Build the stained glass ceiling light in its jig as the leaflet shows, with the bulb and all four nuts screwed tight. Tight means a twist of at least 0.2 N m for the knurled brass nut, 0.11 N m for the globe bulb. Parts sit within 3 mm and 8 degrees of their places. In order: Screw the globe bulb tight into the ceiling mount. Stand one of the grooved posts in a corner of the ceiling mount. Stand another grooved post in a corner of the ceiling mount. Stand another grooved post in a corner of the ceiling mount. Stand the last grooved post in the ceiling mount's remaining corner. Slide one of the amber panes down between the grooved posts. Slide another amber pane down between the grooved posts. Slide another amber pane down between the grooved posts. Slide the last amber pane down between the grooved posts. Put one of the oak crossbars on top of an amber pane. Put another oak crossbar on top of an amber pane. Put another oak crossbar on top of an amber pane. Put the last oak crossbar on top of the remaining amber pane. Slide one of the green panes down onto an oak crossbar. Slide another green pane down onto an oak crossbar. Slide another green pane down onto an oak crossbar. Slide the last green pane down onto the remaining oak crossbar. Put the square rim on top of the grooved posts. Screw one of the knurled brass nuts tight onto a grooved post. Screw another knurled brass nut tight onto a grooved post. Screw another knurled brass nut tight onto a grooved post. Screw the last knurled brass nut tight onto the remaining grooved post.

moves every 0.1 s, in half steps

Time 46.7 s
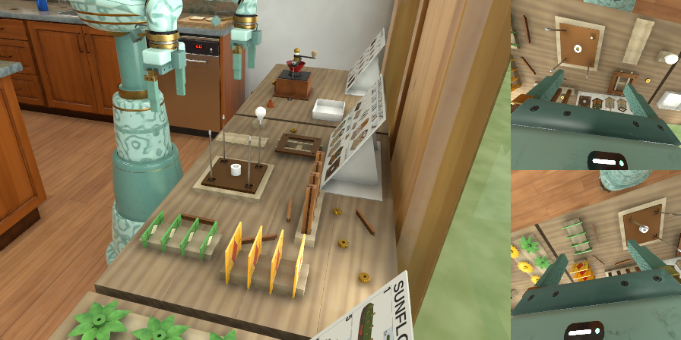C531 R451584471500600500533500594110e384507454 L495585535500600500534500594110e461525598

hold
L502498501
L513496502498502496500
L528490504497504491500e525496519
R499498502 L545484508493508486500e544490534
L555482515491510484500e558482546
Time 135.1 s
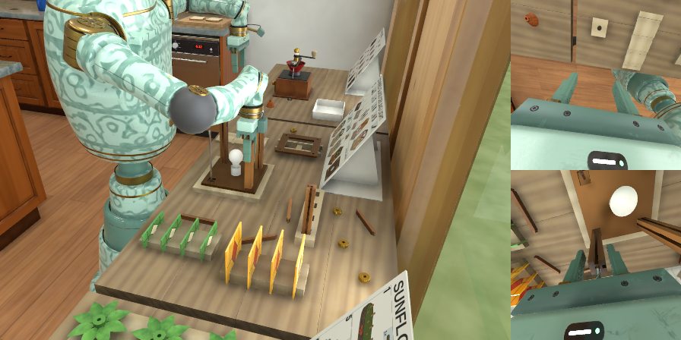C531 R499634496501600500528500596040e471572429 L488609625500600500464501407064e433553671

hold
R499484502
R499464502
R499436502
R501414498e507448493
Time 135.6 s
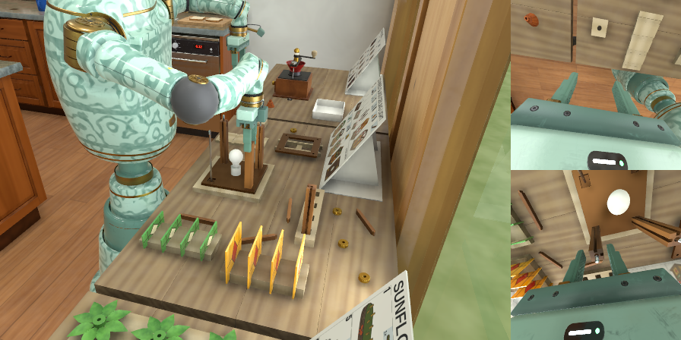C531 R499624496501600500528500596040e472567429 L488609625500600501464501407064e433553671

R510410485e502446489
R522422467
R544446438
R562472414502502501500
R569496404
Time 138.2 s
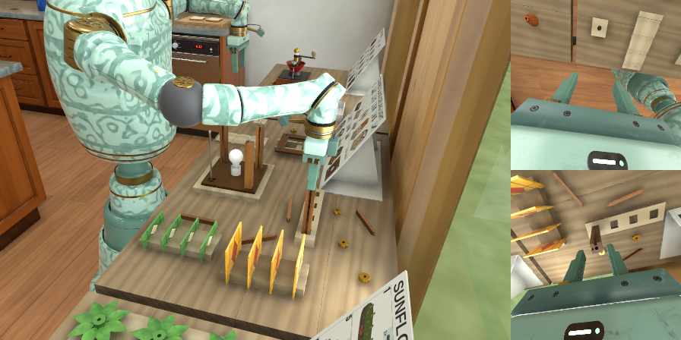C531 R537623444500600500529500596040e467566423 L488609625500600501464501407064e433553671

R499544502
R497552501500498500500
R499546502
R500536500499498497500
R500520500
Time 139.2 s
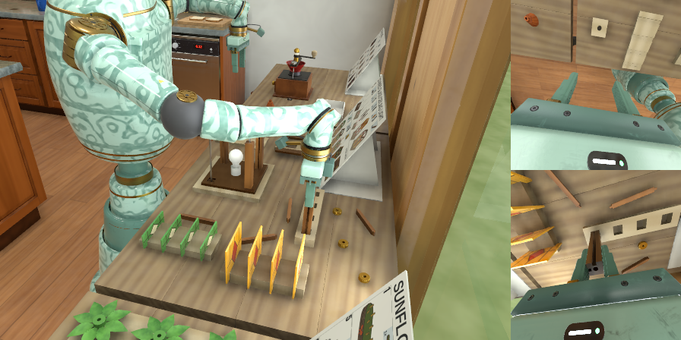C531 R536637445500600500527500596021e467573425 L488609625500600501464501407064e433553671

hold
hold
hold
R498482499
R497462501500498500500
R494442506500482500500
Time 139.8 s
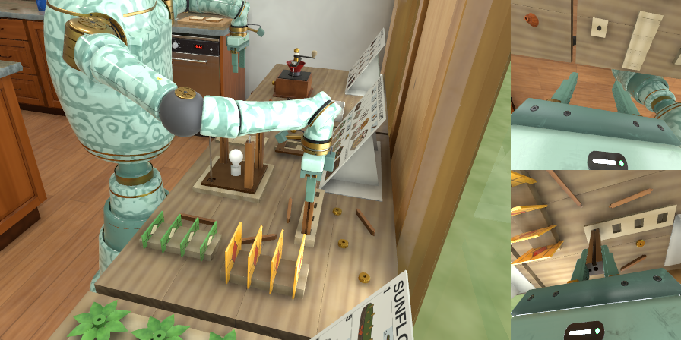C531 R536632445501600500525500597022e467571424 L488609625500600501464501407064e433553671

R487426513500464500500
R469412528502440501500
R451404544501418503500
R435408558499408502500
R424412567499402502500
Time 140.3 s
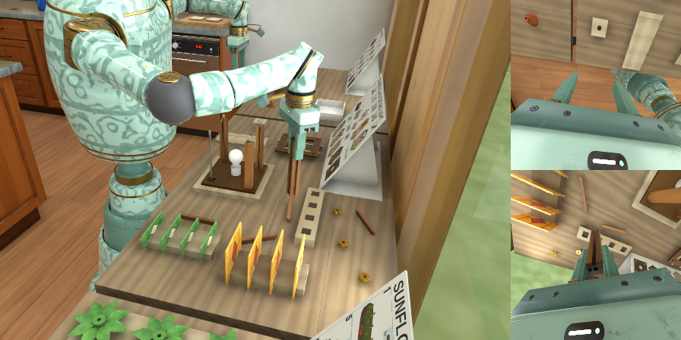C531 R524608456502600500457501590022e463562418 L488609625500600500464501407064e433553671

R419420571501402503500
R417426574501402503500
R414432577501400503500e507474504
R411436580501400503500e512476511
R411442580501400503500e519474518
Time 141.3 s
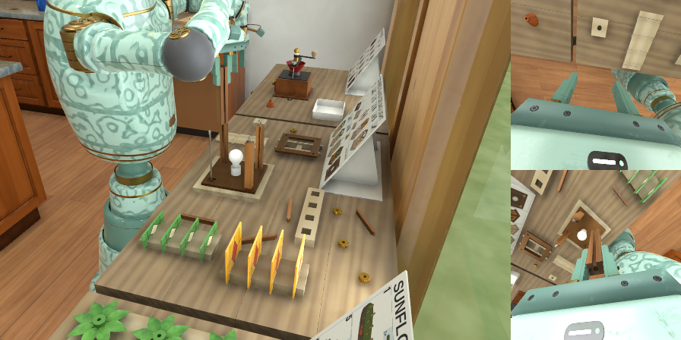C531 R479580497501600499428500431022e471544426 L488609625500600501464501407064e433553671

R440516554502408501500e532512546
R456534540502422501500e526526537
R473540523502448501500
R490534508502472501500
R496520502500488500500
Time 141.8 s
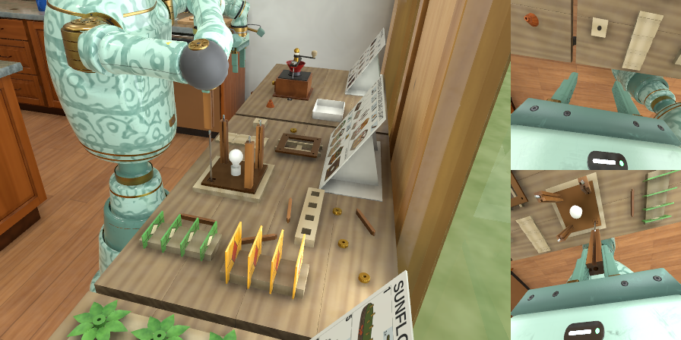C531 R471589504500600500472500404022e476551434 L488609625500600501464501407064e433553671

hold
hold
R500498500
hold
hold
hold
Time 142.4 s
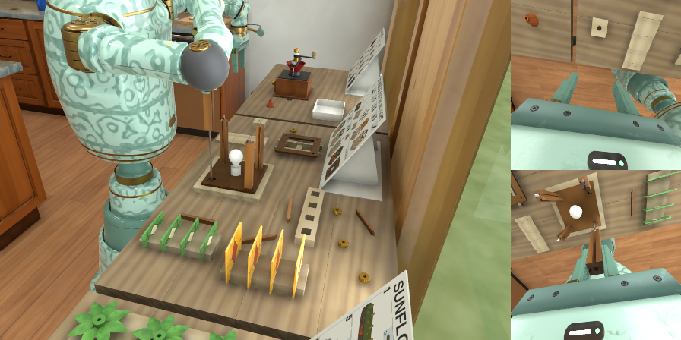C531 R470589504500600500473500404022e477551434 L488609625500600501464501407064e433553671

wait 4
R502500501
R502502504
R501504503
R500506500
R498508499
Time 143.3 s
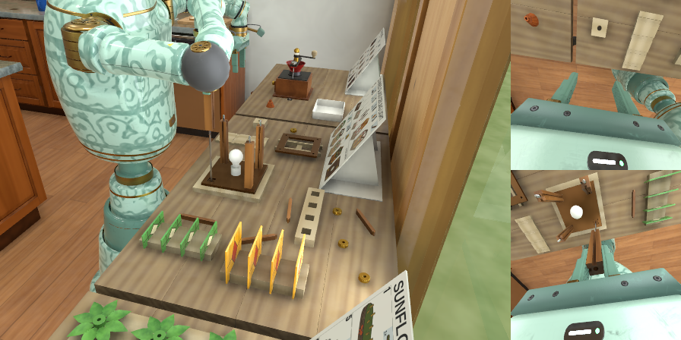C531 R471590505500600500472500404022e477552435 L488609625500600500464501407064e433553671

R498508499
R500506500
R500506500
R500504500
hold
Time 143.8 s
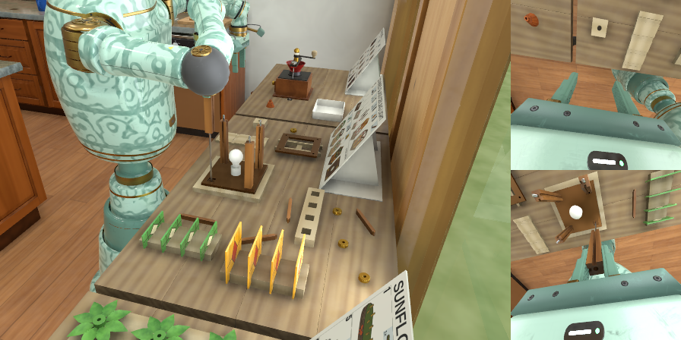C531 R471592505500600500473500404022e477554435 L488609625500600501464501407064e433553671

hold
R498516499
R498536499
R501560498e494562498
R501580498e487582498
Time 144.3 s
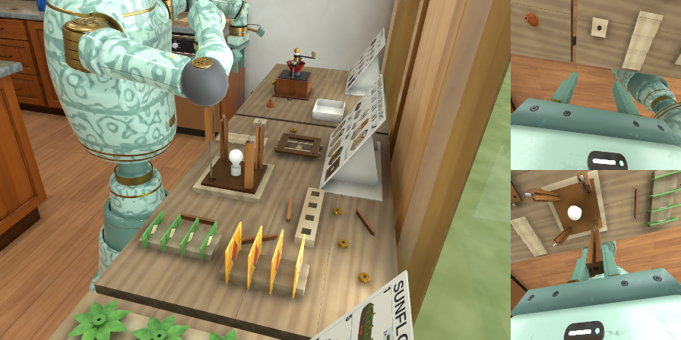C531 R471598505500600500472500404022e476562434 L488609625500600500464501407064e433553671

R501588498e479586498
R499590497e472586498
R499590497e465586498
R499588497e460582499
R499574497498500499500e461568500
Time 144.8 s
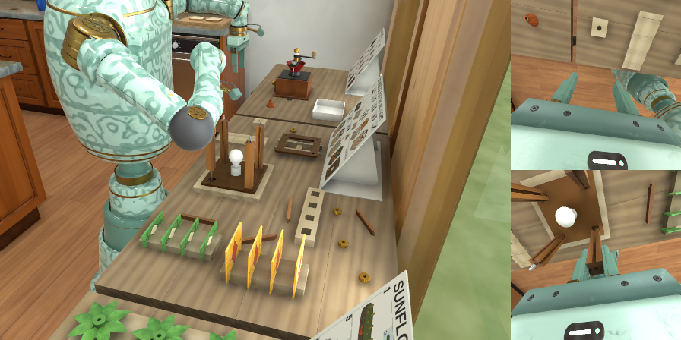C531 R471624505500600501472501404022e468586434 L488609625500600500464501407064e433553671

R499556497
R499536497
R499520497
R499512497
hold
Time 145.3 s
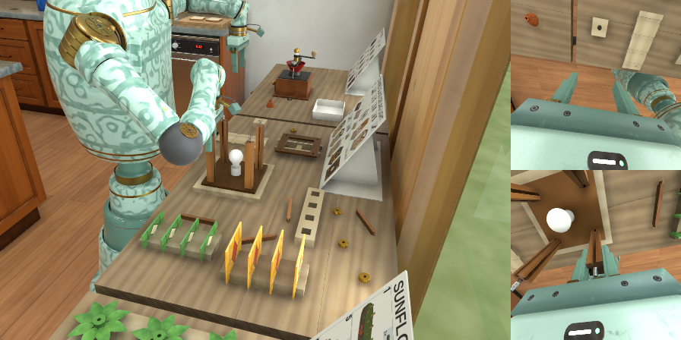C531 R471632505501600501472501404022e463593434 L488609625500600500464501407064e433553671

hold
R501506496497500498500
R501502496495500497500
R502500497497500501500
R502500497499500502500
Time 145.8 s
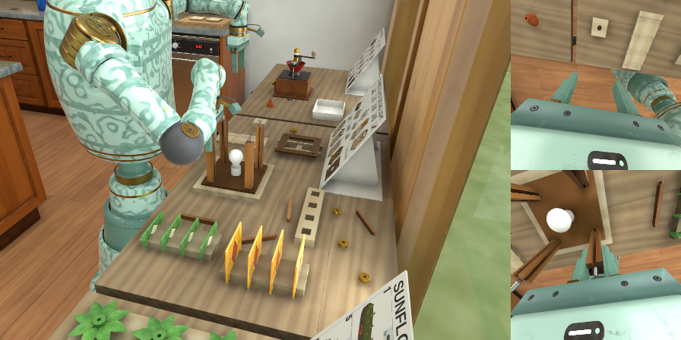C531 R471632505501600501472501404022e463593434 L488609625500600500464501407064e433553671

R499502497502500501500
R498502499503500502500
R498502499499500504500
R499500497497500505500
R499502497498500503500
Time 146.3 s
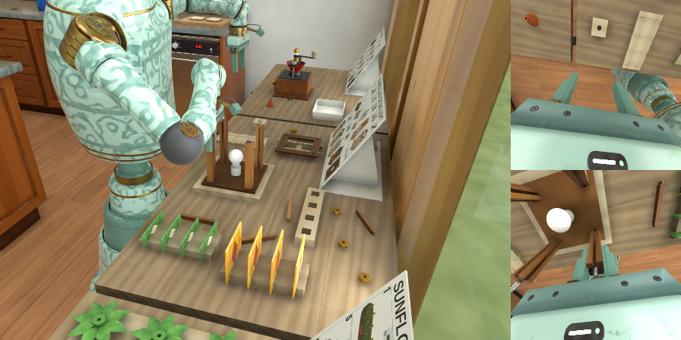C531 R471632505500600501472501404022e463593434 L488609625500600500464501407064e433553671

R499502497500500500500
R501502498501500496500
R503502499501500496500
R501502498
R501504498500500500500
R501506498499500502500
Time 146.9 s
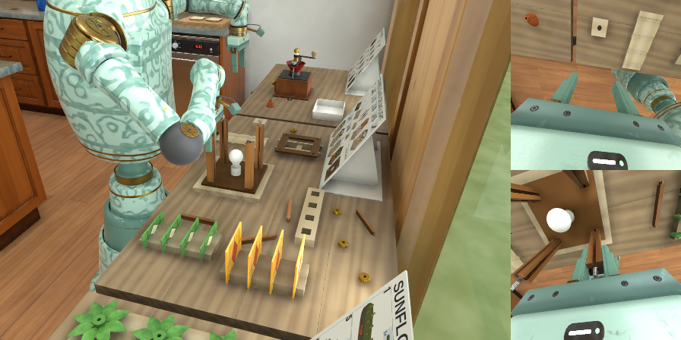C531 R471632505501600501473501404022e463593434 L488609625500600500464501407064e433553671

R501508498
R499510497
R499512497
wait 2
R499506497498500503500
R499502497497500505500
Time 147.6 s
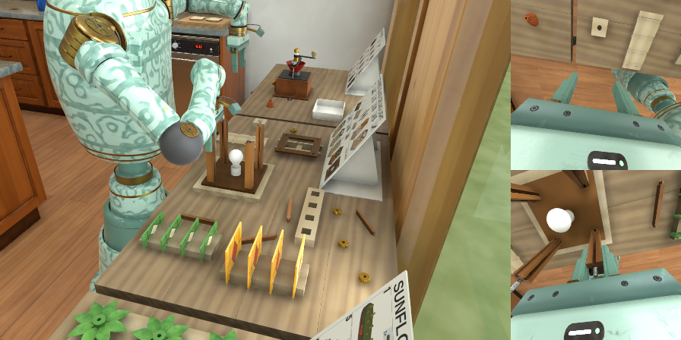C531 R471632505501600501473501404022e463593434 L488609625500600500464501407064e433553671

R498500499498500503500
R499500497500500500500
R501502498501500496500
Re494510501
R504502498498500496500
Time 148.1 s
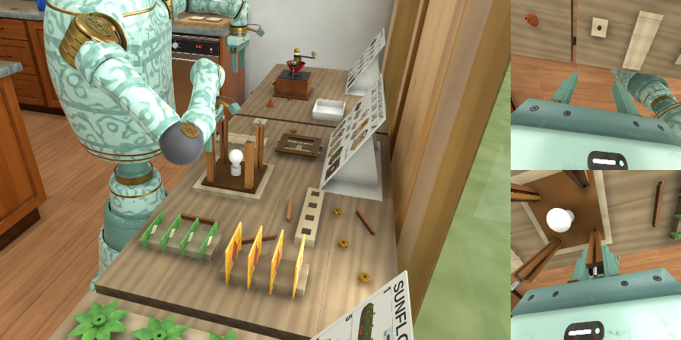C531 R471632505501600501472501404022e463593434 L488609625500600500464501407064e433553671

R502502497497500498500
R502502497497500501500
R501502498500500500500
R500502500503500502500
hold
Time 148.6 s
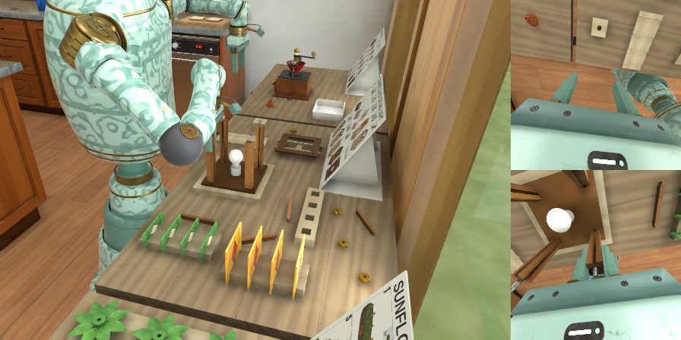C531 R471632505501600501473501404022e463594434 L488609625500600500464501407064e433553671

hold
R500504500500500500500
R500506500
R501508498
R499510497
R499512497
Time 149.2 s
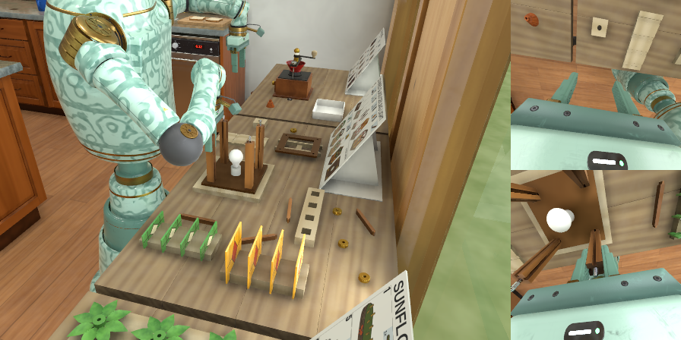C531 R471632505501600501473501404022e463594434 L488609625500600500464501407064e433553671

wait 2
R500506500
R500500500
hold
R499500497500502500510
R501500498500502500508
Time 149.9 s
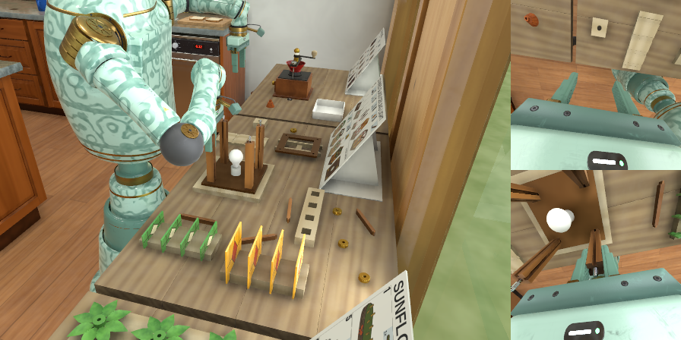C531 R471632505501600501472501404030e463593434 L488609625500600500464501407064e433553671

R500500500
hold
hold
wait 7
R499498502
R501498503500498500500
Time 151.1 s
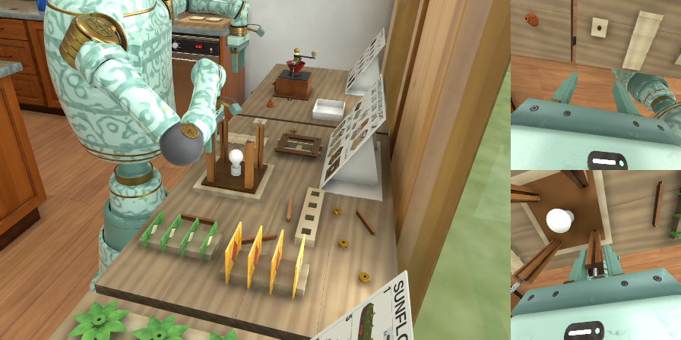C531 R471632505501600501472501404030e463593434 L488609625500600501464501407064e433553671

hold
hold
R498500499500500500470
hold
hold
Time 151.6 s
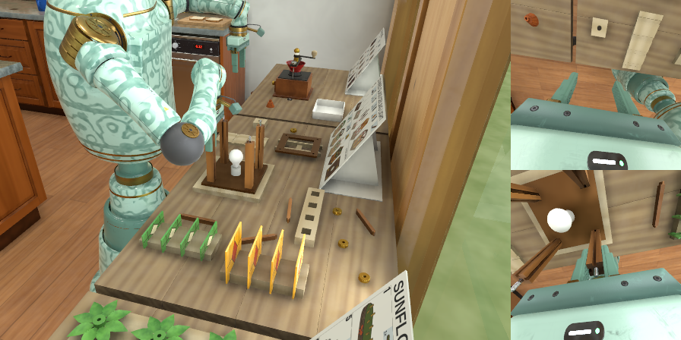C531 R471632505501600501473501404022e463593434 L488609625500600501464501407064e433553671

hold
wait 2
R500500500497500498500
R501502498495500497500
R501502498498500499500
R500502500502500501500
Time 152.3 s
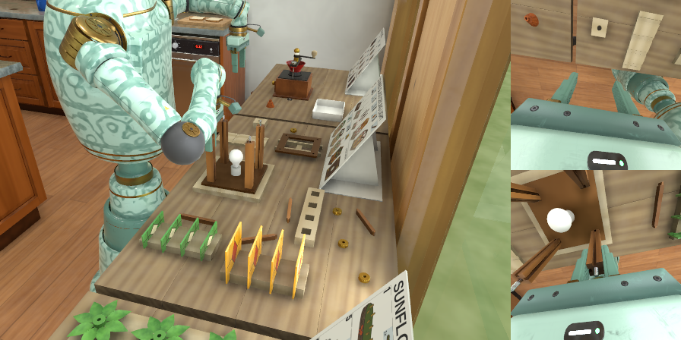C531 R471632505501600500473500404022e464593435 L488609625500600500464501407064e433553671

R499502502503500502500
R499502502505500503500
R497500501501502503500
R498500499497500505500
R498500499497500501500
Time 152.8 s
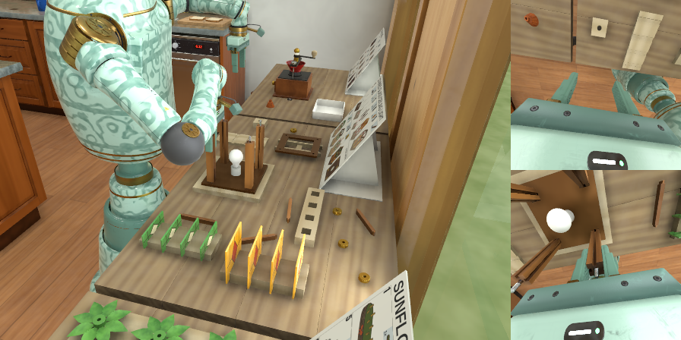C531 R471633505500600500473500404022e463593434 L488609625500600501464501407064e433553671

R500500500499500497500
R500500500501500496500
R502500501503500495500
R502500501501500498500
R500500500499500502500
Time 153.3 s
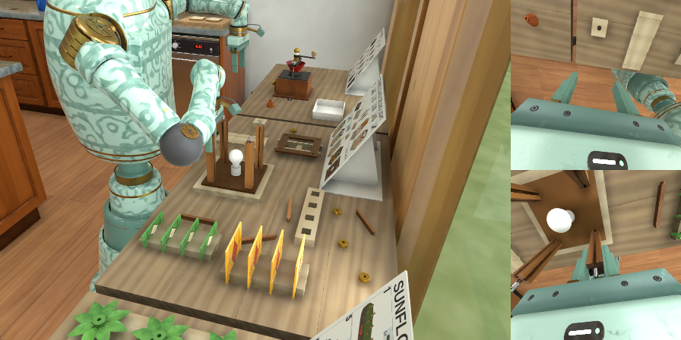C531 R471633505501600501473501404022e463593434 L488609625500600501464501407064e433553671

R500502500
R500504500
R500504500
R498504499
hold
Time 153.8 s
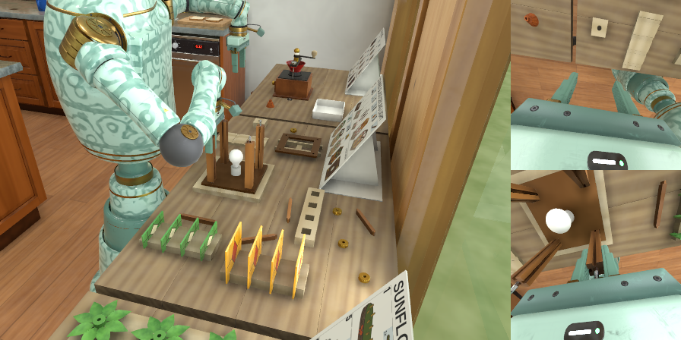C531 R471634505501600501473501404022e463594434 L488609625500600501464501407064e433553671

hold
R500502500499500502518
hold
R498500499500500500500
Re494506501
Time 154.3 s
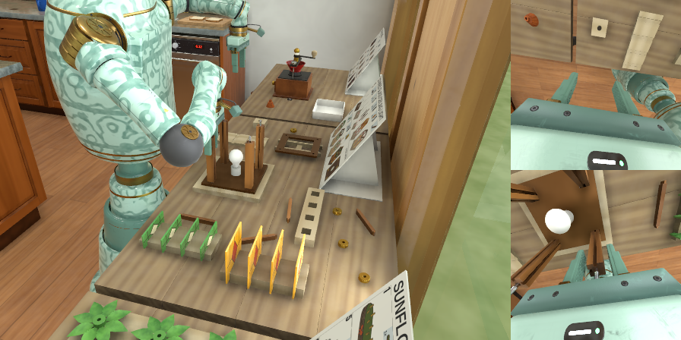C531 R471634505500600500473500404040e463594434 L488609625500600501464501407064e433553671

hold
R499500502
hold
hold
hold
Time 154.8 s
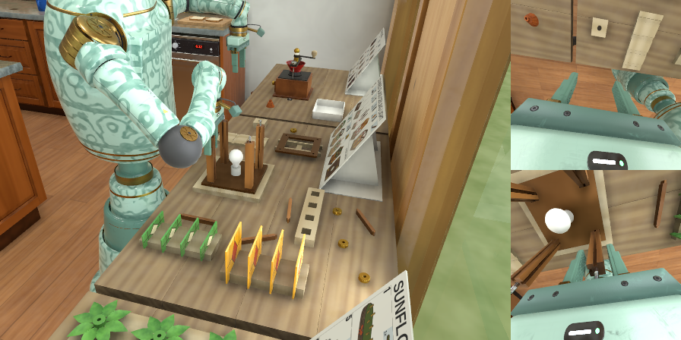C531 R471634505500600500473500404040e462595435 L488609625500600501464501407064e433553671

R500482500
R500458500
R499426502
R501402498500502500500
R507406483500516500500e530412484
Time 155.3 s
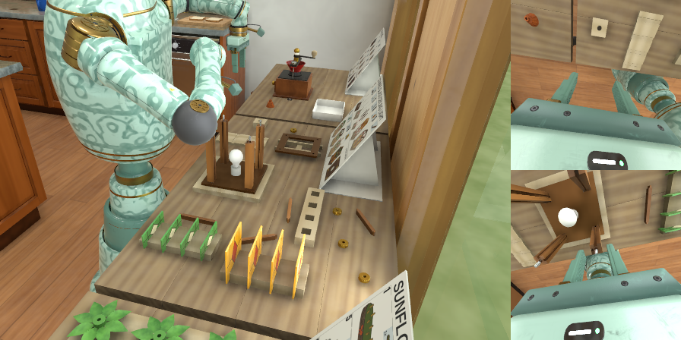C531 R471617505501600500471501404040e470581434 L488609625500600501464501407064e433553671

R512426460499534502500
R526456426501548503500
R538484393502556501495
R541506378500556500500e408498407
R543520375500554500495e403510423
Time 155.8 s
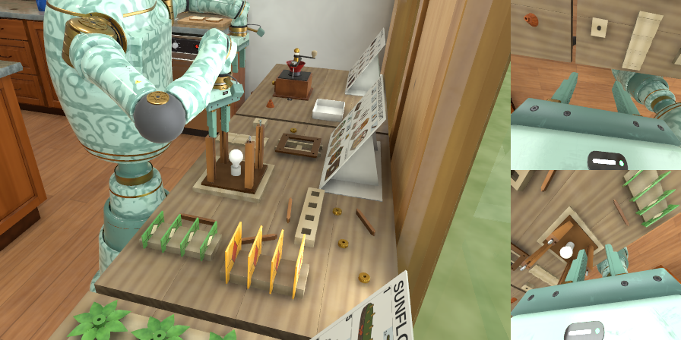C531 R480610479500600501430501428030e457570414 L488609625500600500464501407064e433553671

R543530377499552502500
R543536375497550501496
R542540376498550499500
R542544376498550499500
R542546379497548498500
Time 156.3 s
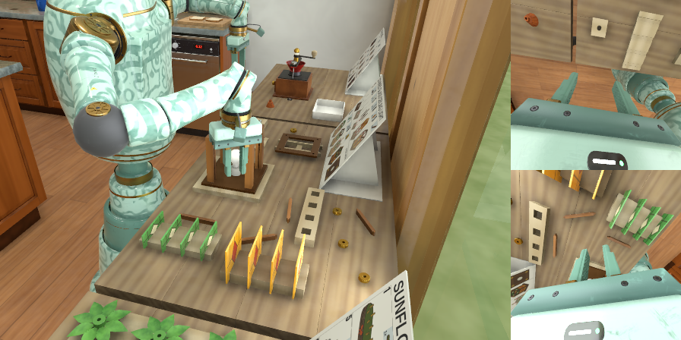C531 R492621446499600501405500469026e436570402 L488609625500600500464501407064e433553671

R542548379497550498500
R541550381498552499500
R540548387498552499500
R532542406498548499500
R523534429497540498500
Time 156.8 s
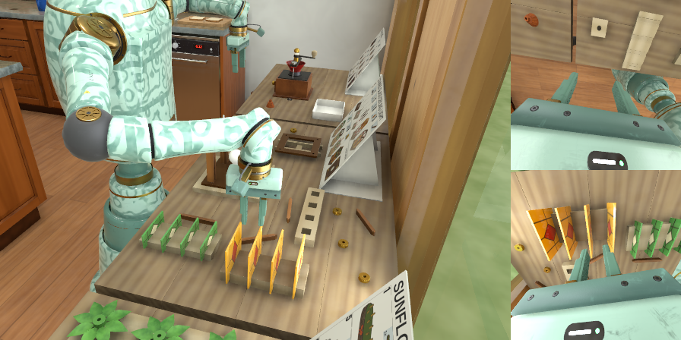C531 R502633417499600500401499516026e431572401 L488609625500600501464501407064e433553671

R515524460497530498500
R506518484498518499500
R502510497498508499500
hold
R500500500500500500500
hold
